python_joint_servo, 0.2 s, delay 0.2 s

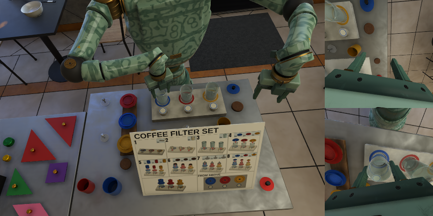R joints 83 37 -96 128 106 -103 114, 330 -121 91, 0 0 -100, -18 98 0, 58. L joints 88 38 -76 82 126 -123 57, 543 240 197, -1 0 -100, 47 88 -1, 72. Torso joints 371. Base. Camera 867 -176 838, -52 5 -85, 24 97 -9
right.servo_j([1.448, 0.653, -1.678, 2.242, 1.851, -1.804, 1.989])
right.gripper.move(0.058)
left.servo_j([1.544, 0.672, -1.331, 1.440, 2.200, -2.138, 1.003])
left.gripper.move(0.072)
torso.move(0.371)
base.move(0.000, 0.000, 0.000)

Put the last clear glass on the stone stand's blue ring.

right.servo_j([1.428, 0.653, -1.683, 2.233, 1.825, -1.796, 1.979])
right.gripper.move(0.052)
